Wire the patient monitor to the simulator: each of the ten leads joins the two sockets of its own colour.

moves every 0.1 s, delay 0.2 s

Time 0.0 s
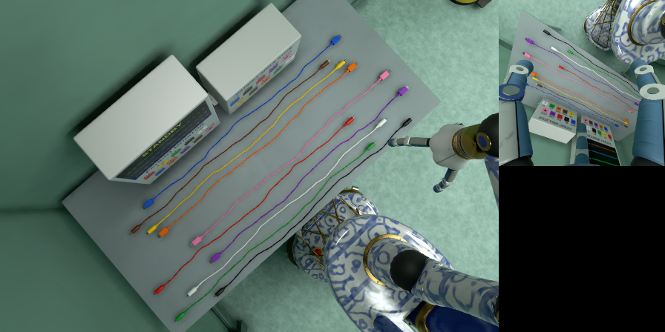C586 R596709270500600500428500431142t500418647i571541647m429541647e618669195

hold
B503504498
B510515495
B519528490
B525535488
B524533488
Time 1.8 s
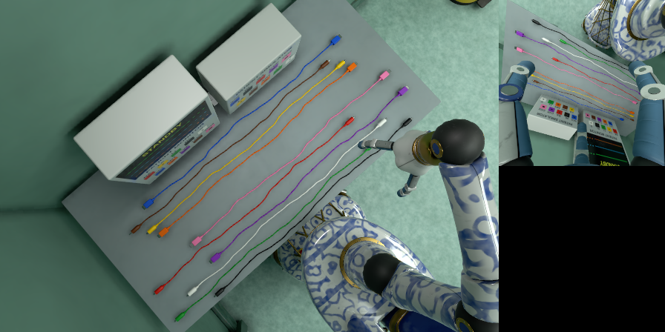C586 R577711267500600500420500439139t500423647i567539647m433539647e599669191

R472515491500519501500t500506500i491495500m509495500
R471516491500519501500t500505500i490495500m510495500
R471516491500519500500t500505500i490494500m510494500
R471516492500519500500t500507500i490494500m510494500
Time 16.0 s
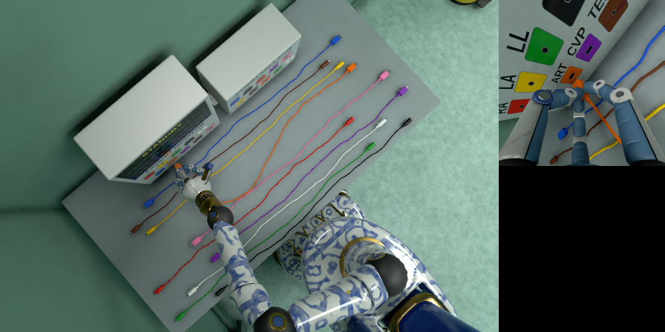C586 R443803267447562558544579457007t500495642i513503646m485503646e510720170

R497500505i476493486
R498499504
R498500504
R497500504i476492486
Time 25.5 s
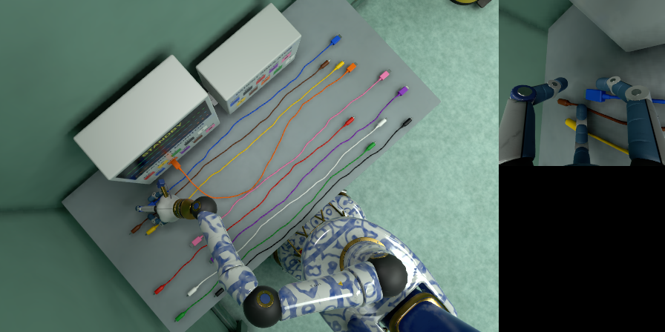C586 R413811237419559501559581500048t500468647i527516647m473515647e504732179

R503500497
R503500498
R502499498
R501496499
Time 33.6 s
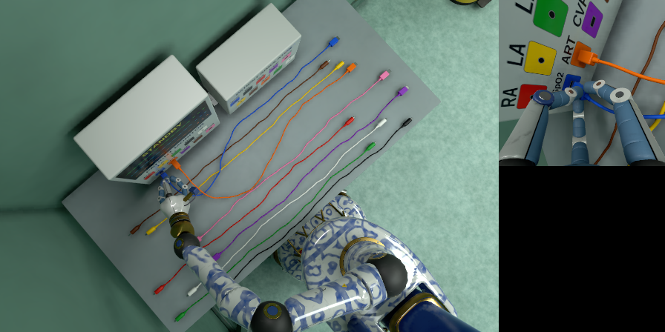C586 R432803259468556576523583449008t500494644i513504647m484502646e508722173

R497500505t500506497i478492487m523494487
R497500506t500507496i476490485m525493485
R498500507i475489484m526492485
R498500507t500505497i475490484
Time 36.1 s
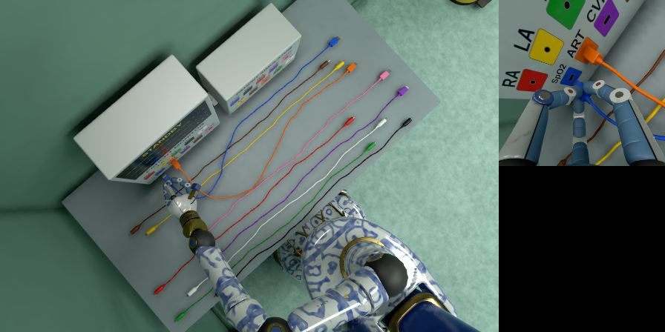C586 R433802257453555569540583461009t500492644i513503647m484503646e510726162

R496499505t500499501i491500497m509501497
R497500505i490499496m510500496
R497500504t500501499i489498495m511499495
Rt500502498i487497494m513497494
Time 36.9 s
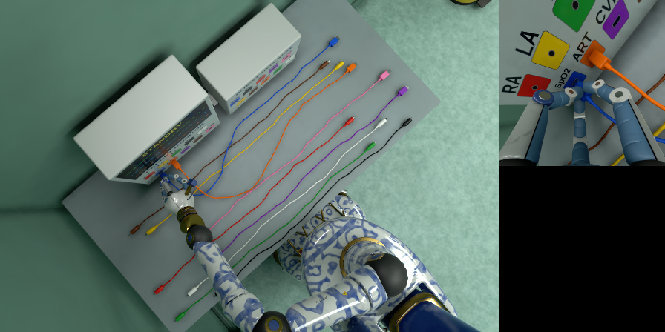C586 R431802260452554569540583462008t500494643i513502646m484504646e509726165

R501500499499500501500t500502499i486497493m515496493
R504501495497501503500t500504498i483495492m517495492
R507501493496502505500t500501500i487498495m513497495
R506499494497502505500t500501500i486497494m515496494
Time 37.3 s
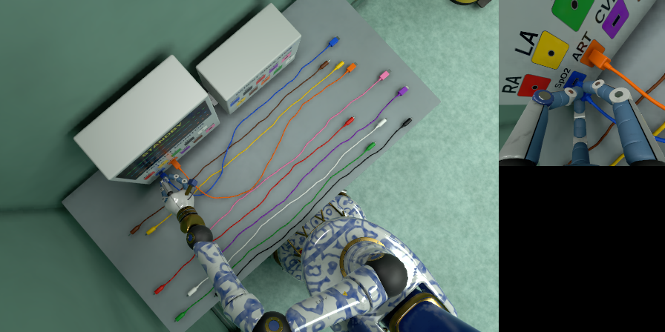C586 R431802260452555569539583461008t500494643i513502646m484504647e509726165

R502499498498502504500t500503499i483496492m517495492
R499500502t500505497i482495490m519494490
R497501504499500501500
R497500504
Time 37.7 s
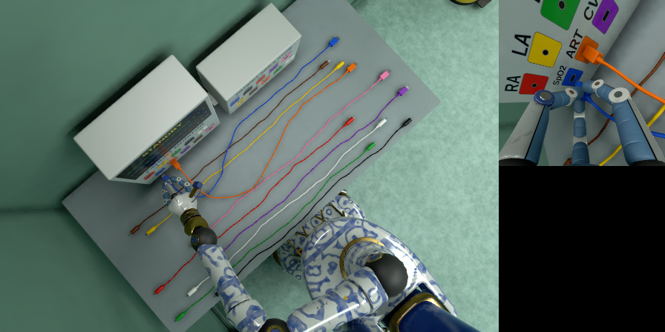C586 R433802258450554568533584457007t500495643i513502647m484504647e510728161

R497499504t500503498
R496499504i481496490
R496500505
R497500505
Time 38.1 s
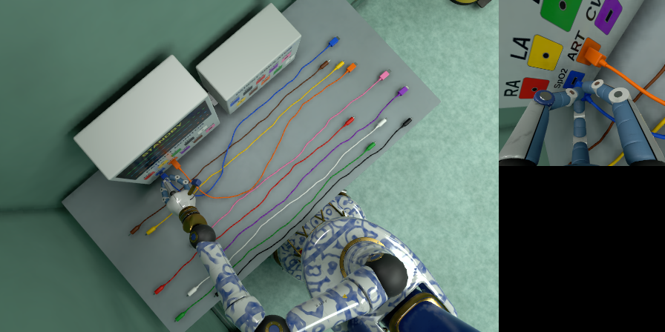C586 R432802259450554567533584456006t500495643i513501646m485504647e509728163

R498499504t500504498m519494490
R497500505t500505497i479495488m521493488
R496500506t500507496i477494486m523492486
R496500506t500507496i475493485m524491486
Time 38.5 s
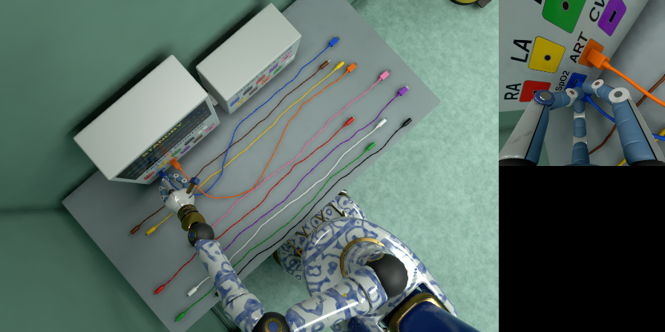C586 R431802260450555567533584456006t500496642i513502646m485504646e509728165

R496500507
Ri476493486
R497501505
hold
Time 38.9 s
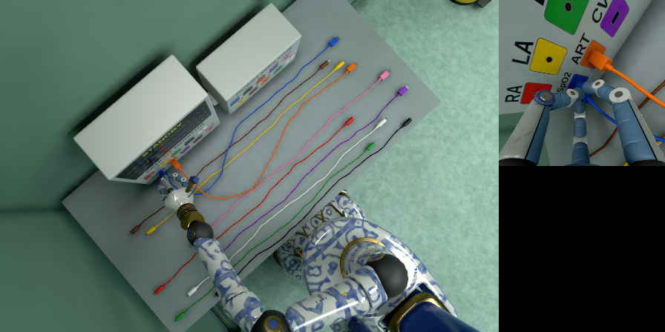C586 R430802261450555567533584456005t500497642i513502646m485504646e508728166

Rm524491486
R497501505500501501500t500505497i475493486
R498502505497501503500
R498502506497500503500
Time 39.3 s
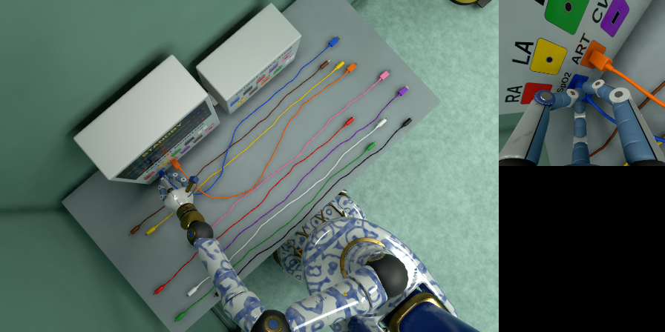C586 R430802261450555567533584456005t500497642i513502646m485505646e508727166

R497501506503498497500i475494486
R496501504507498493500
R496501504503505497500
R496501504498507503500
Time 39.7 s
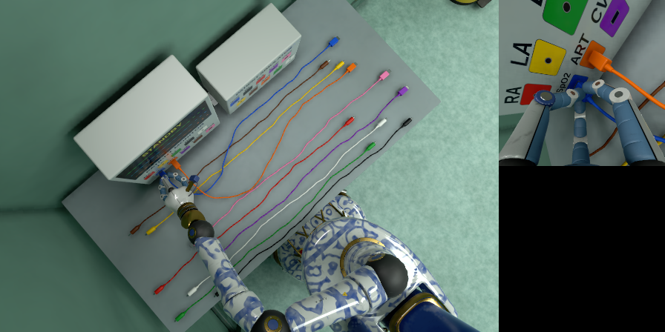C586 R430802261450555567534584457005t500497642i513502646m485505646e508728166

R497500506495499503500
R499501507497492501500i475494485
R499502506503496500500
R497503503507502500500
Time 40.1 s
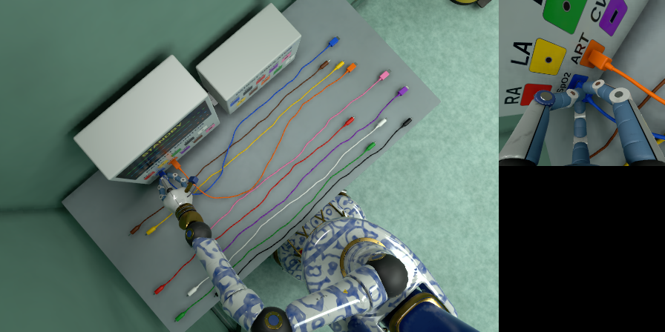C586 R430802261450556566533583454005t500497641i513502646m485505646e508725169

R496502504504503500500t500504498
R497501506499502500500i474494485m525491486
R497500506497501501500
hold
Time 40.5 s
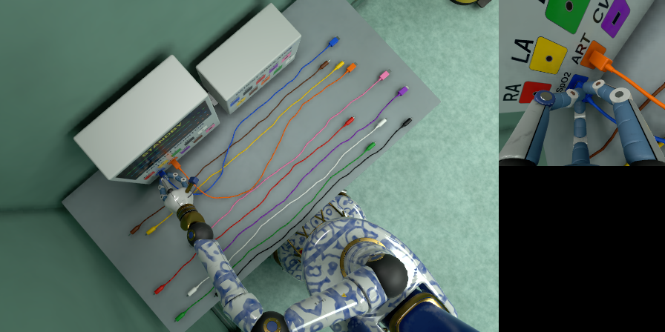C586 R430802261450554568533584458005t500497642i513503646m485505646e508730165

R497501505500500500500
hold
R497501505500500501500m525491486
R497501506497500504500
hold
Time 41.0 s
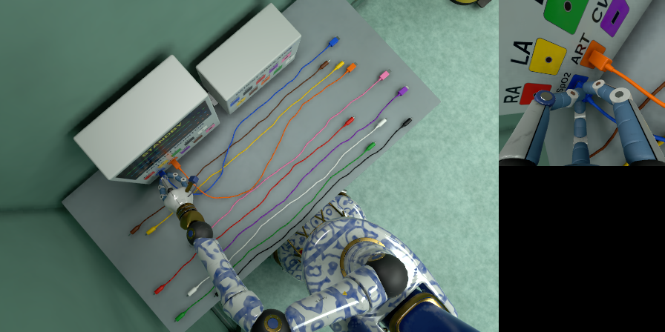C586 R430802261450555567533584456005t500497642i513503646m485505646e508727167

R497501505503498497500
R497501504507499493500
R496500503503505497500
R496500504498507502500m526492485
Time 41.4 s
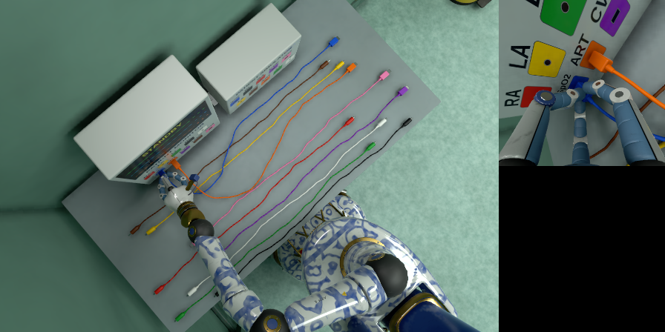C586 R430802262449555566533584456005t500497642i513503646m485505646e508729166

R498500506495499503500i474494485
R500500507496492502500
R499502505503496500500
R497503504508502499500
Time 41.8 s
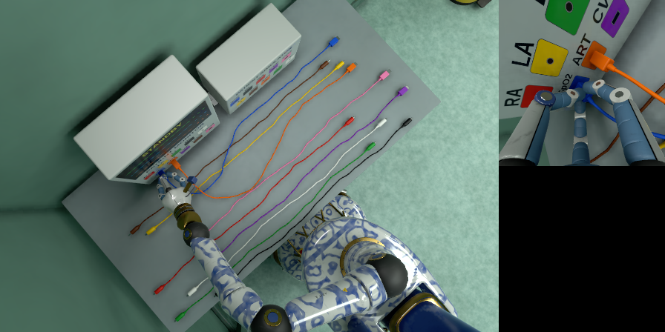C586 R429802262451556567532583455005t500497642i513503646m485505646e508725170

R496502504504503500500t500503499i474494485
R497501506498502501500
R497501506m526492485
R497501506499500500500
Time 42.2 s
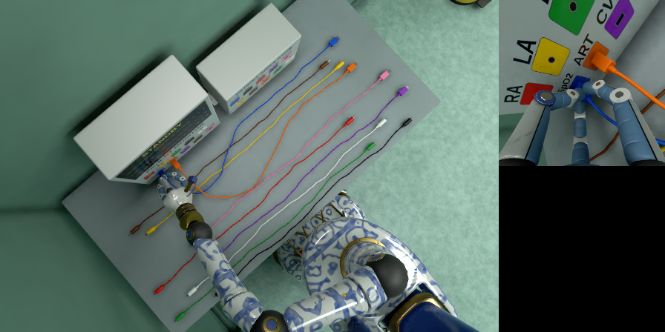C586 R429802262450553569533585459005t500497642i512503646m485505646e508730166

hold
hold
R497501505t500502499i483494491m517494491
R498500505t500501500i495499499m505499499
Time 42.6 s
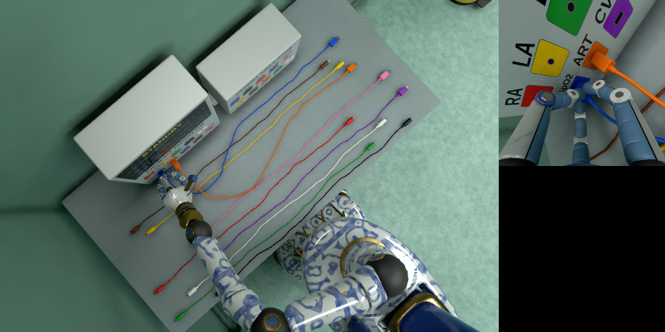C586 R429802262450555567533584456005t500498642i512503646m485505646e508728168

Rt500499500i501500500m499500500
R499499504t500498500i501501500m499500500
R500499502t500497500i501501499m499500499
R502498499t500497500i502501499m499501499
R505497495t500489502i505504500m496504499
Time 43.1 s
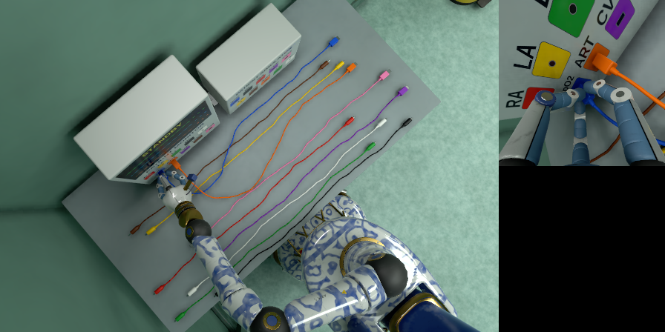C586 R429802263450555567533584456008t500497642i514504646m482506647e508727168

R508496492t500486504i506506501m495506500
R514494486500501500500t500486504i504506501m496506500
R520491482t500491503m499503501
R528480485500504500500m502500500
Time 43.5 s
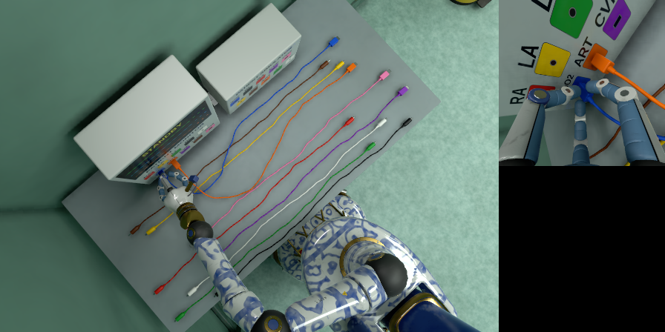C586 R431801261450554567533584456021t500487644i518507646m479510646e509727165

R534469494500507500500m503499500
R536464505500509499500t500499500i500501500
R536464514500511499500t500501500i498500500m502499500
R538471521499513500500t500502499i497499499m502499499
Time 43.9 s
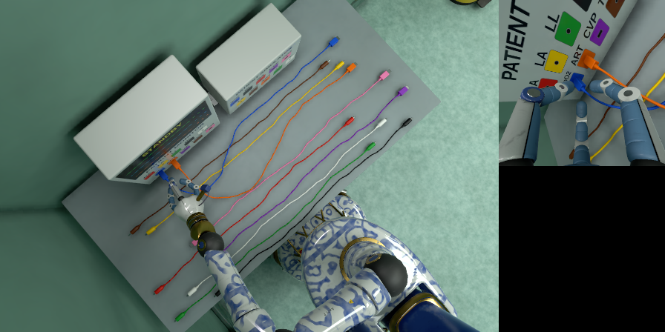C586 R442793256453554570530584455030t500479647i519511646m479512647e516719157

R540482526499514500500t500508497i491494496m509495496
R542492529500515499500t500501499i498499499m502499499
R542498531500516499500t500506498i492495497m508495497
R543500532499517500500t500496502i504503502m497501502
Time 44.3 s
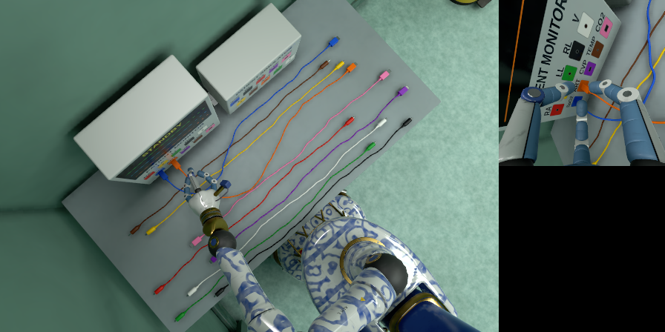C586 R458781263465555576522583450023t500481645i516509645m482510645e523703162

R543501532499516500500
R543501531500516500500
R542501531500516500500
R542501531499516500500i501500501
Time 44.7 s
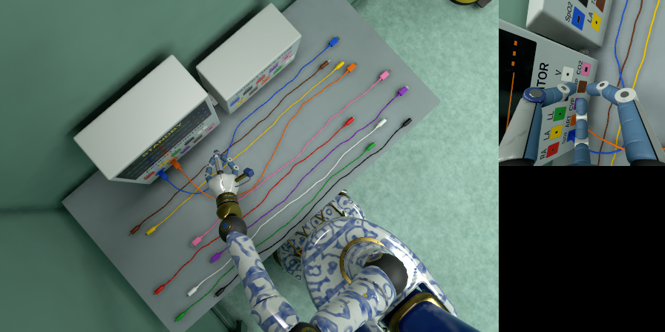C586 R476781276484556581511583445021t500481646i515509645m484509645e523700168

R543501532499516499500e495498523
R543501532500516499500e494500524
R541501533500516500500e495500528
R538502537499516500500e494501535
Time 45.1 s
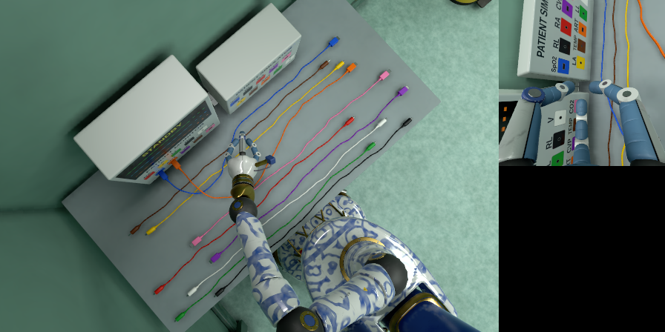C586 R492781287500557582499582443025t500479647i518510647m482510646e521698177

R535504540499517500500e493505540
R533507542500517500500e494507546
R531508543500517500500e499507552
R530507544499517500500e502508554
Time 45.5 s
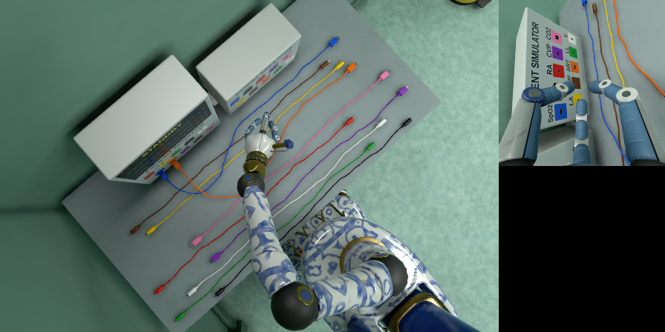C586 R511783304522557579485582445025t500479647i518510647m482510646e518699191

R531507544499518501500e506510556
R530507544500517501500e508514555
R531507545500517500500e512517556
R531510544500517500500e516520557
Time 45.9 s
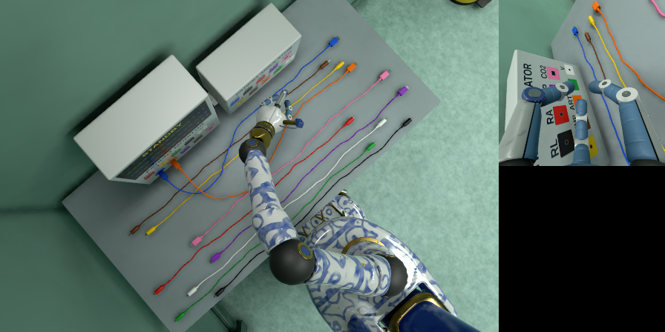C586 R525786322541558570471581450025t500479647i518510647m482510646e518703214

R531513542500515501500e518523553
R531521537500512501500e517527546
R529529530500508500500e516528539
R525530524500505500500e511527529
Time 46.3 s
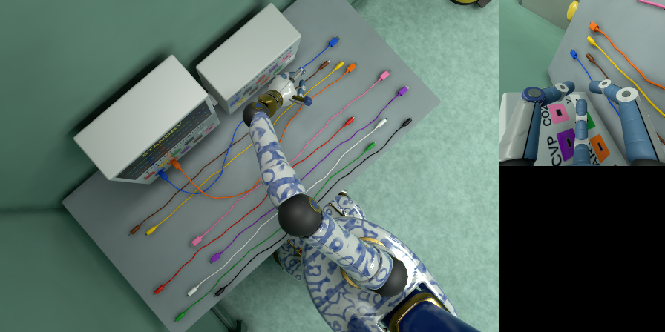C586 R538790340557558558460581458025t500479647i518510647m482510646e524712237

R519526518500503501500
R513520512
R510514508
R505507504500500500500
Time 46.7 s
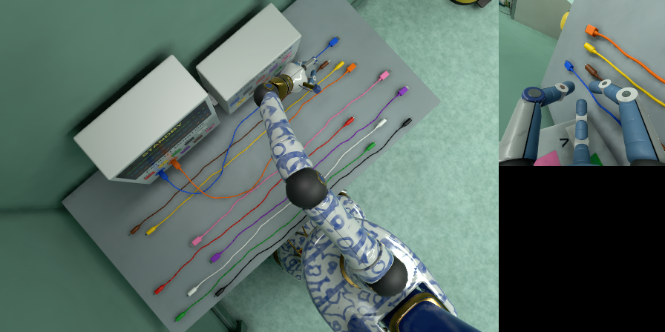C586 R548802350562559552455581462025t500479647i518510647m482510646e529723251

hold
hold
R505502501
R511505502501499500500
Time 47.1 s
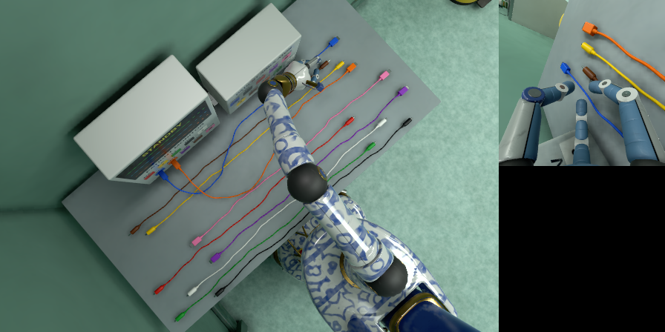C586 R551806352563559551455581462025t500479647i518510647m482510646e530726253

R517508504
R518510504500499500500
R516512504500499500500
R511512504
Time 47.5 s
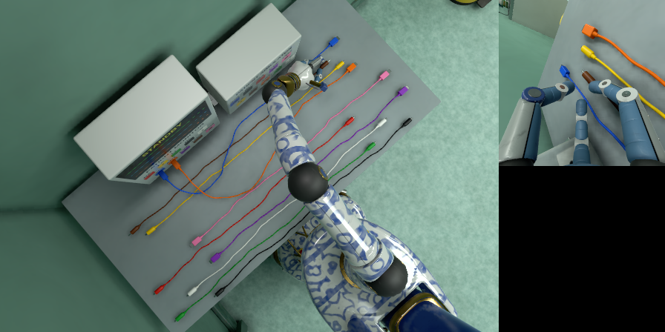C586 R555808353562558552455581463025t500479647i518510647m482510646e531727254

R506510503
R503507502t500503500i497498500m502500501
R501506500t500505500i495497500m507497501
R500508500t500505500m506497500
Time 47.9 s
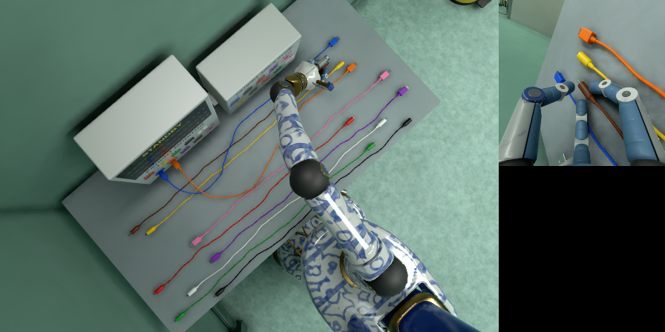C586 R560813355562558553455581462025t500479647i518510647m482510646e532729256

R500508500t500505500i494499500m505499500
R500507501t500505500i494501500m504500500
Rt500502499i495503499m504502499
R500505501t500505498i491501497m509500497
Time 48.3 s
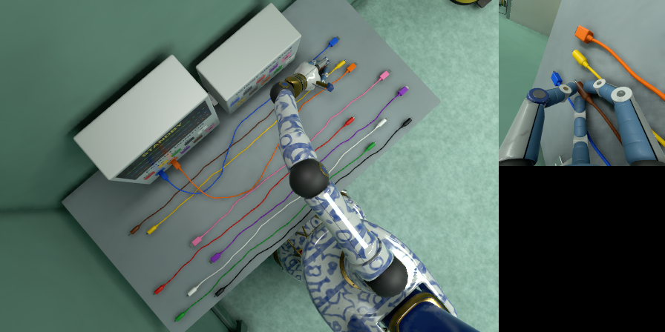C586 R560814355562558553456581462013t500485647i515503646m487503646e532731256

R501506501t500508496i486499494m513498495
Rt500509496i486499494m513498494
R501502501
R501498501
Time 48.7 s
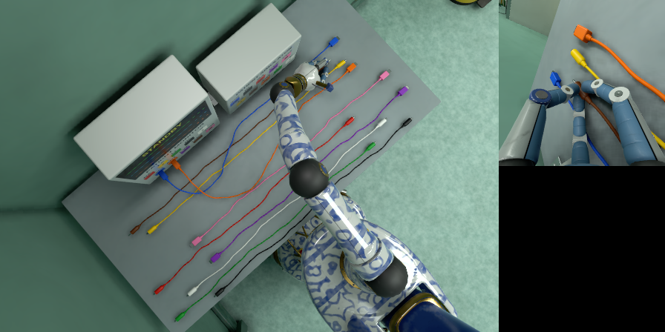C586 R560815355562558553456581462009t500488646i513500646m488501645e532731256

R500494501m513498495
R500490501
R500487500
R500488500t500504498
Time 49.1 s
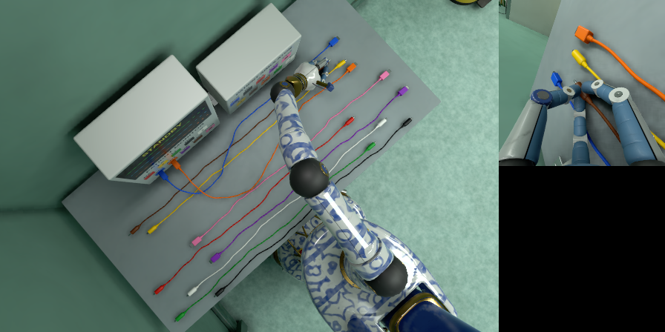C586 R560814355562559553455581462007t500491645i512502646m488503646e532730256

R500492500
hold
hold
hold
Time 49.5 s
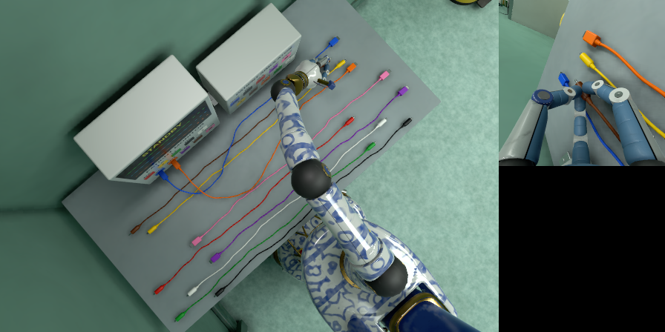C586 R560809355562559553455581462006t500492644i512502646m488503647e533727256

R502498496
R505496492t500503498
R508494487500499500500i488498495m512496494
R511494482
R515495476500499500500t500503499
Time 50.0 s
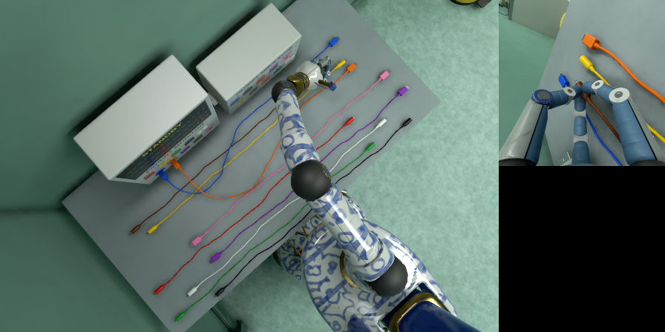C586 R561809353562558553456581462006t500492644i512502646m488503647e532725254

R518498472500498500500e489483480
R518502471m512497494e487489480
R517506472499499500500e487495482
R514511478499499500500e488502487
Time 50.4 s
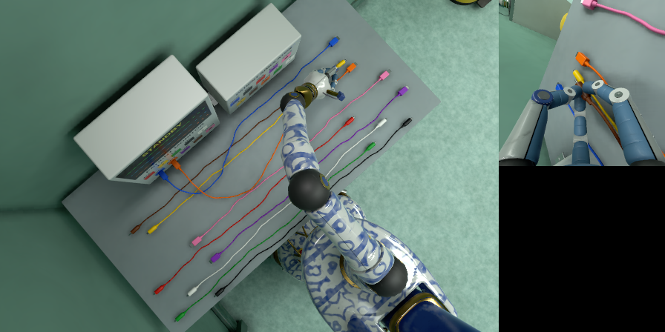C586 R567807344560558555456581461006t500492644i512502646m488503647e529718248

R510514485t500502499
R505513492
R502511497500500500500i491498496m509497496
R501507499t500501500i497499499m503499499
